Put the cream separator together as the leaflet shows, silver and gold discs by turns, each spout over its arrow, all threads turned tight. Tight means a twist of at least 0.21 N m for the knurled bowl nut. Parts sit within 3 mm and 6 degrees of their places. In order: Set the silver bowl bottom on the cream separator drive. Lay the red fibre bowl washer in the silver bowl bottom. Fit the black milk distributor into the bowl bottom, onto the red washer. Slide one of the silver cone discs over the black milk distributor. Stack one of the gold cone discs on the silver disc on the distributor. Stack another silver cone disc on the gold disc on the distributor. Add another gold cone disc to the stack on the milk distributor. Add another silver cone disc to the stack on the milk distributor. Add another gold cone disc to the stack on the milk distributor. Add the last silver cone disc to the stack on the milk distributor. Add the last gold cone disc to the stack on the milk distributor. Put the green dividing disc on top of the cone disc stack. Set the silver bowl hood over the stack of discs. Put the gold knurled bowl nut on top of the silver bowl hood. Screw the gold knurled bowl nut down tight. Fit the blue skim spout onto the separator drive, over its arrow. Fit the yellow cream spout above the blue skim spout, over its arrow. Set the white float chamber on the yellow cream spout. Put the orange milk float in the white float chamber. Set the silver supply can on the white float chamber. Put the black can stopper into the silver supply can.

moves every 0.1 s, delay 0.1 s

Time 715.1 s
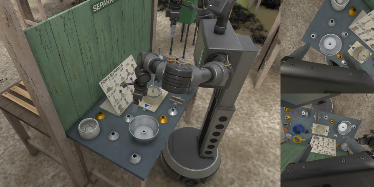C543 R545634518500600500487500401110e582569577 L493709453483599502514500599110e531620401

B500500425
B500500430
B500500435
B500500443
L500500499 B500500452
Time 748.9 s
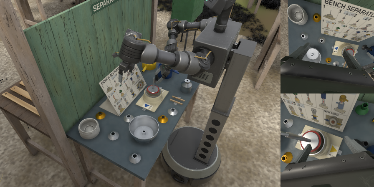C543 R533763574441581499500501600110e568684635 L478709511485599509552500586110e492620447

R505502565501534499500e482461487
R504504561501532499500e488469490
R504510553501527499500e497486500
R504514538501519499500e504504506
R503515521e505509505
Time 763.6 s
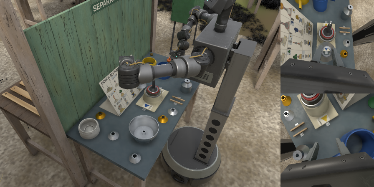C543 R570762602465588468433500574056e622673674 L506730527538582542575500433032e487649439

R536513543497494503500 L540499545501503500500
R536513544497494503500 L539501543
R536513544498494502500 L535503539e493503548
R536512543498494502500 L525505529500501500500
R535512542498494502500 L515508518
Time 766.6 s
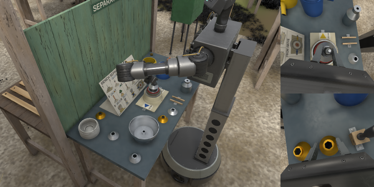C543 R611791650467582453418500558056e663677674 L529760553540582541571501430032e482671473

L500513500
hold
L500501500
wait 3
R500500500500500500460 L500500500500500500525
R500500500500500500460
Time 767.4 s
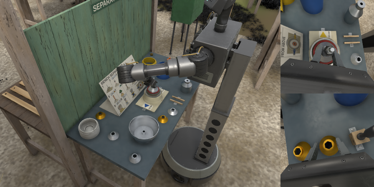C543 R611791650467582453418500558056e663677674 L529764553540582541571501430032e482675474

R500500500500500500460
R500500499500500500460 L500500500
hold
hold
R499493500 L497495496
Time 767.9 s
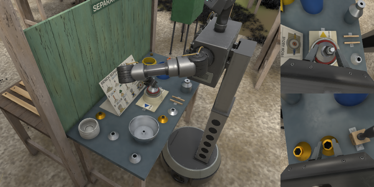C543 R611791650467582453418500558031e663677674 L529764553540582541571501430057e482675474

R497482499 L491486490
R490469495500501500500 L482481479500498500500
R480460488500502500500 L473483467500497500500
R469457482500503500500 L466491457500495499500
R462458479500504500500 L463500454500494499500e506488450
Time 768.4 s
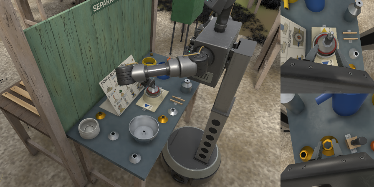C543 R606779647466582454420500559031e667671674 L521758544538582542573501432057e482669464

R459462476500505500500 L462507453500493500500e509492452
R458466474500506500500 L463510453500494500500e512496453
R458470471499506500500 L464511453500494500500e513499458
R458472467499506500500 L464512452499493500500
R458474464500506501500 L463511452499493500500
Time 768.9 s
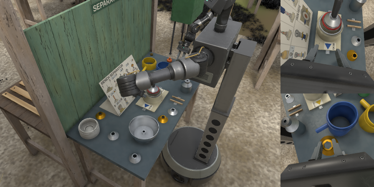C543 R586762635462582457425500567031e663667675 L503762521534582547580501440057e486666441

R459477462500506501500 L463512453500493500500
R460479461500506500500e455500504 L463511453500493500500
R461481460499506500500e448500501 L464511453500493500500
R461482459500505500500e443498499 L463511453500493500500
R462483458500505500500e441500495 L464511454500493500500
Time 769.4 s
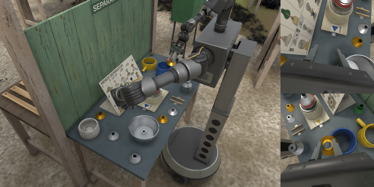C543 R566751616458582461433500574031e643668677 L485767498529582550587500450057e493666426

R462483457500506501500e437498490 L464511454499493500500
R462484456500506501500 L464511453499493500500
R462485455500506500500 L463512453500494500500
R462485455500506500500 L463513453500494501500
R463485455500506500500 L466515456500494501500
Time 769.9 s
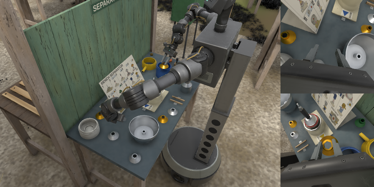C543 R547743595454582465440500580031e612666672 L467772475523582553592500460057e496668422

R465485455500506500500e434485464 L471517462
R466485454500506500500e436482458 L480517474499497500500
R467485453500506500500e439480453 L489516486
R471485452499505500500e446480451 L496512495
R477485453500505500500e455481449
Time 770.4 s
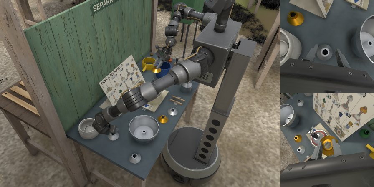C543 R530736572451582470448500585031e580659654 L456780461520582554594500465057e495676426

R486487455500504501500e461482451
R496488458500503501500e468486455 L500498500
R503498468e477494465
R504502479e486499477
R502506491e493503489
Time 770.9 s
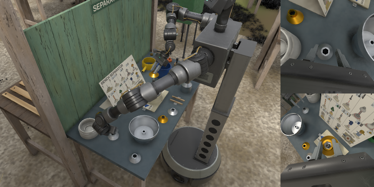C543 R525732552449581472452500588031e561652631 L456781460520582554594500466057e494678427

R501503497e498504497
hold
hold
hold
hold
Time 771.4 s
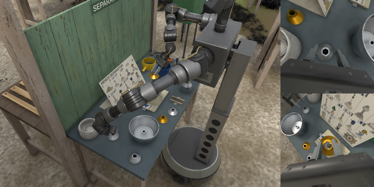C543 R526733551449581472452500588031e560653629 L456781461520582554594500466057e494678427

R500513500 L500508501
R500525500 L500516501
R501534500 L501522501
R500533501 L500521501
R501527500 L500516501
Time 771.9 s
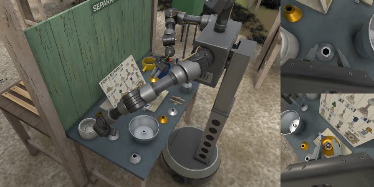C543 R526742550449581472452500588031e560661629 L456787461520582554594500466057e494682430

R501519500 L500510500
R501518500
R500524501
R500530501e506525500
R500531501 L500500500
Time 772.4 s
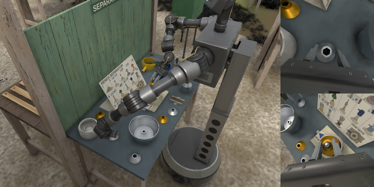C543 R526754551449581472452500588031e562673630 L456791461520582554594500466057e495687432

R500524500500500500500
R501515500
R501506500
R501502500
hold
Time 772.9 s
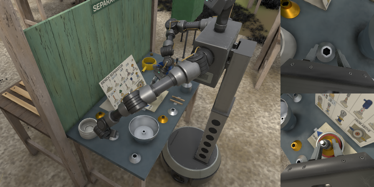C543 R526763551449581472452500588031e564681630 L456791461520582554594500466057e495687432

R500500500
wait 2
R500500500500500500525 L500499500501500500460
L500499500501500500460
L500500500500500500460
L500500500500500500460
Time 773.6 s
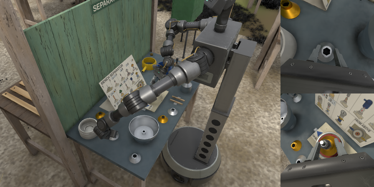C543 R526763551449581472452500588054e564681630 L456791461520582554594500466037e495687432

L501500500500500500468
hold
R504495503 L501494501
R510487508 L501482503500501500500
R516482520500502500500 L503471512500502500500
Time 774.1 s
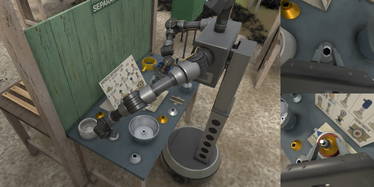C543 R526762551449582472452500588056e564681631 L456790461520582554594500466031e495686432

R521483534500504500500 L507464526500504500500
R522489547500506500500 L512465539500507500500
R521496554500508500500e534493543 L514469547500510500500
R519502557500510500500e540498543 L517474551500512500500
R518506558500511500500e546501543 L520476552500513499500
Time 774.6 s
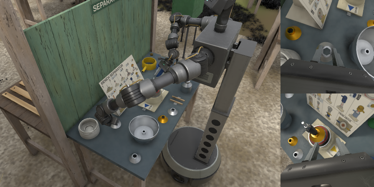C543 R536756571447581477461500592056e574676646 L461774477525582552590501456031e492672429

R520509556500510500500e553507541 L524477548499512499500
R524509555500510500500e558508538 L527476548500512500500
R528509552500511500500e560509534 L529476546500512500500
R532509551500511500500 L530476546500512500500
R535510547500511500500 L530476544500512500500
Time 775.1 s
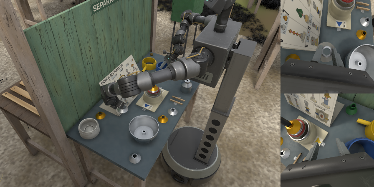C543 R547760597444582487478500598056e600678665 L473763500535582545579500438031e488664436

R539511546500511500500 L532476544501512500500
R541510542500510500500 L533476542500512499500
R544509540501510500500 L534475543500512500500e490485528
R546509536500511500500 L534476542500512500500e491484532
R548510533500511500500 L534476542501511500500
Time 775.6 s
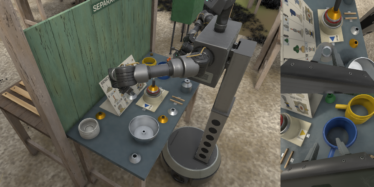C543 R567765618443582497496500600056e636682674 L489751522543582537565500424031e484657448

R550510530500511500500 L535477541500512499500
R552510526500511500500 L535477540500512499500
R554509522500511500500 L536477539500512500500
R556509519500510500500 L537476538500511500500
R556508514500510500500 L539477534500511500500
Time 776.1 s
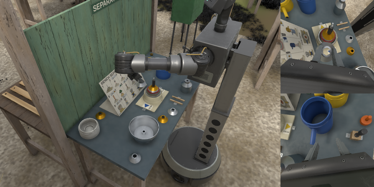C543 R593770632444582508514500599056e667681672 L506740542550582527548500412031e481651465

R557508510501511500500 L539479529500510500500
R558509506501511500500 L539483521501508500500e502489526
R558511505500510501500 L537488510501505500500
R554513504500508501500 L531496502500503499500
R546514503500506500500 L520502499
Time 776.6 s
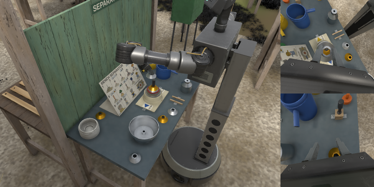C543 R621775636445582517531501595056e684678666 L525732552553582521536500407031e482646480

R532515502 L510505499
R518515501 L503504500
R507511500
hold
hold
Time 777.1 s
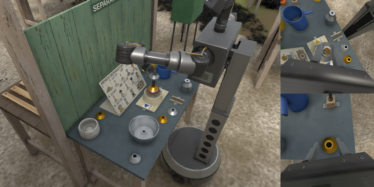C543 R633781636446582519534501594056e686680664 L529733552554582520535500406031e482647482

hold
R499500500
L500500500
hold
hold
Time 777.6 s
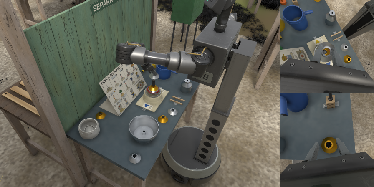C543 R633781636446582519535500594056e686680664 L529733552554582520535500406031e482647482

R499508500e499508497 L500512500501500500500
R499516500e496514497 L499525500
R499521500e495518496 L499533500
R499520500501500500500 L499532501
R499516499 L500525501
R500511500 L501518500
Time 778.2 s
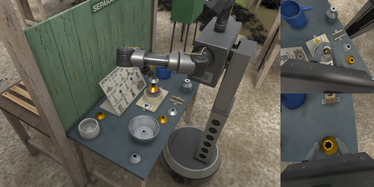C543 R633788637446582520535500594056e685686663 L529744552554582520535500406031e481655484

L500516499
L500519499
L500525500
L500529500
L500524500
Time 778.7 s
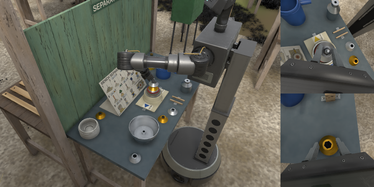C543 R633791636446582520535500594056e684689663 L529754552554582521535501406031e482662486

L500515500
L500506500
hold
hold
hold
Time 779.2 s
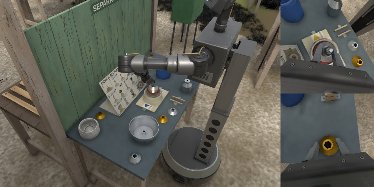C543 R633791637446582520535500594056e684689663 L529761552554582521535501406031e482667487

hold
R500500500500500500460 L500500499500500500525
R500500500500500500460
R500500500500500500460
R500500500500500500461 L500500500
hold
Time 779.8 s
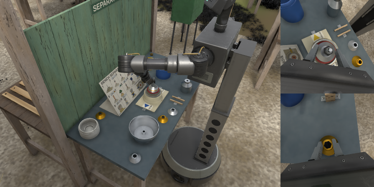C543 R632791637446582520535500594032e684689663 L529761552554582521535501406056e482667487

hold
R499494500 L496495497
R496482500 L490487492500499500500
R486471502500499500500 L483482481500493500500
R471466504500496500500 L480484465500486500500
R457466506500492500500 L479491452500479500500e500492426
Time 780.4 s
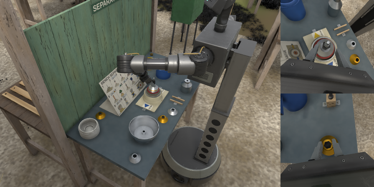C543 R629784637446582520534500594032e685684664 L525756548552582524540501409056e481664482

R449468507500489500500 L480497446500474500500e506496419
R446471508499487501500 L481501443500473500500
R446474508499486501500 L483503443500476500500
R447476507499486500500 L485506443500480500500
R446476506500485499500 L484507442500482499500e533507426
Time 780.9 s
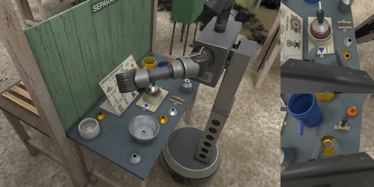C543 R604769641442581508515500599032e684672667 L515755521538582543573501432056e485662443

R446477503500485499500 L483508441500485499500
R445478499500485499500 L482508441500487500500
R444479494500486500500e455505513 L480508442500490500500
R444481489500486500500 L478509443499491500500
R446482484500486500500 L475509446499493500500
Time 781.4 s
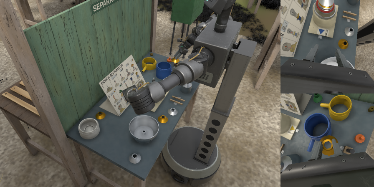C543 R577758641442581494490500600032e670673673 L506759492528582551587501451056e502664412

R447483479500485499500 L471510447500493500500
R449485473501485500500 L470511448500494500500
R450486467501486500500 L472512446500495500500
R453487462500486500500 L478513445500496500500
R456487459500486500500 L486514442500497500500
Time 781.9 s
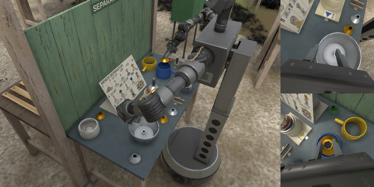C543 R551750629446582481467499594032e642676676 L493764466523582553592500460056e513663400

R462487455500486500500e442496492 L495514442499497500500
R467486451500486500500 L501514441
R471485448500485500500 L504515440500498500500
R477486446500485500500 L506517441500498500500
R481485443500485500500 L507519444
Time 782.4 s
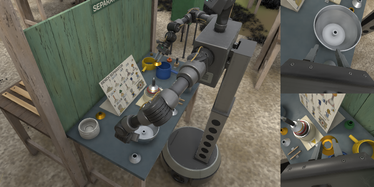C543 R534744605452582468445500583032e613675671 L491771437521581554593500464056e519663396

R486485442500486500500 L507520452
R490485442499486500500 L505520466
R494485441499486500500e455490472 L503517480
R496486440500486500500 L501512492
R497486441500487500500 L500506498
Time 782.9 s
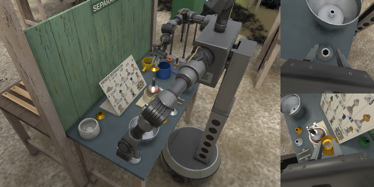C543 R528737577461582458426500568032e589672660 L493780419520582554594500465056e518667397

R497488444500490500500
R497490450500493500500
R498495461500496501500
R499500474
R500502487499499500500
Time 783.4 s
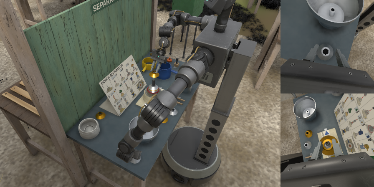C543 R527732553467582453418499557032e571669644 L493781419520582554594500465056e517668398

R500502495
hold
hold
hold
hold
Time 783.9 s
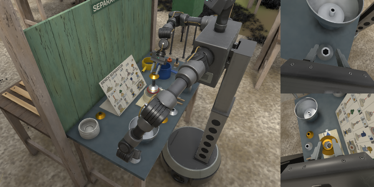C543 R526733550467582452417500556032e569670641 L493781419520582554594500465056e517668398

R500511500 L501508501
R500523501501501501500 L501516501
R500532500 L501521501
R499531500 L499520501
R500525500 L500516500
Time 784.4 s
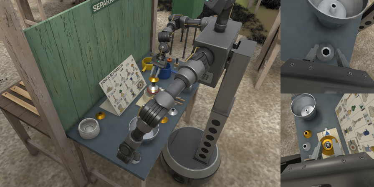C543 R526742550466582453418499557032e570676641 L494787419520582554594500465056e515672400

R500518501 L501510500
R501514501 L501504500
R501517500
R500522500
R500526500e504516497
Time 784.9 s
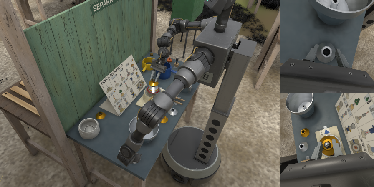C543 R526751550466582453418499557032e572684640 L494791419520582554594500465056e514676402

R500521500
R500514500
R500506500
hold
hold
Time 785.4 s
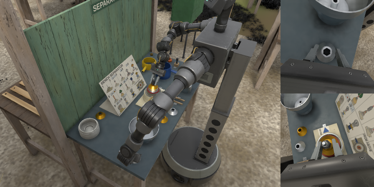C543 R526759550466582453418499557032e574689639 L494791419520582554594500465056e514676402

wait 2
R501500500500500500524 L500500500500500500460
L500500500500500500460
L500500500500500500460
R500500501 L500500500500500500460
L500500500500500500467
hold
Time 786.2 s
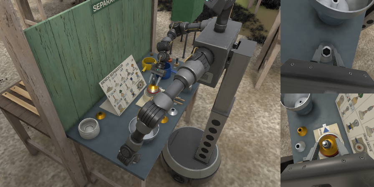C543 R526759550466582453418499557056e574689639 L493791419520582554594500465032e514676402

R502495503500501500500 L499494501
R505486508500503499500 L497483503
R508478516501509499500 L490476511
R509476523502517498500 L479476523500501500500
R509482531503524497500 L469483534500504500500
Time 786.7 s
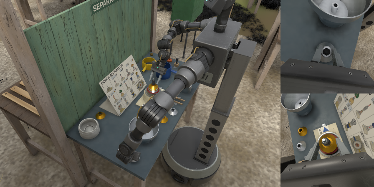C543 R528755553465582455421499561056e574686642 L492786420520582554594500465031e515672400

R505490537503528496500 L462490540500506500500
R503496542504531495500 L461495542500506500500
R503498545503533494500 L466496541500506500500
R505498547503534494500 L474494543500506500500
R507498547502534494500e494475500 L483490546500507500500
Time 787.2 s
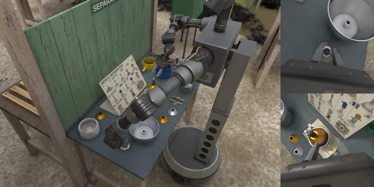C543 R531749571455587479457500590056e575677646 L475781439524582552591500458031e505672411

R507498547502535494500e491469498 L490485551500507500500
R507498547501535494500e489457496 L496481554500508500500
R507498547500535494500e492457497 L502478555500508500500
R507498546499534494500e496462500 L507477554500509500500
R507497543499531494500e502471502 L512475553500509500500
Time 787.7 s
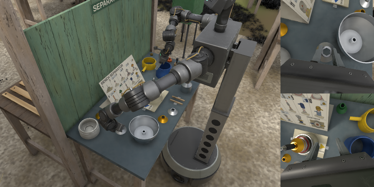C543 R534748594459591506514500599056e572661646 L471773464531582548585500447031e496668421

R507498540499526495500e507480506 L515474554500509500500
R506498533499518497500e509490510 L518473553500509500500
R505500523499510498500e511496511 L520473551501509500500
R502497513 L520471550501509500500
R502500505500501500500 L522474548500510499500
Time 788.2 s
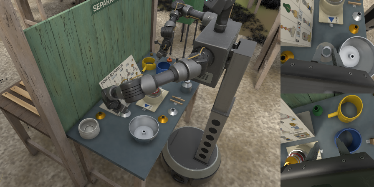C543 R537747611470594517550500587056e575652649 L478761489537582543575501434031e492661428

L523474549500510499500
L525474549500511499500
R500501500 L526475548500511500500
L528475547501511500500
L530476546501511500500e490487536
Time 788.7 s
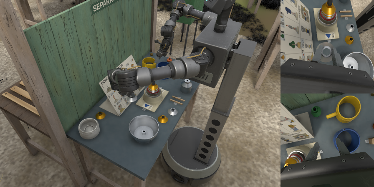C543 R537747613470594517551500586056e576652650 L490748513545582536563500422031e486656441

L532477545500511500500
L535478544500511500500
L539480542500512500500
L542482539500512500500
L546485536500512499500
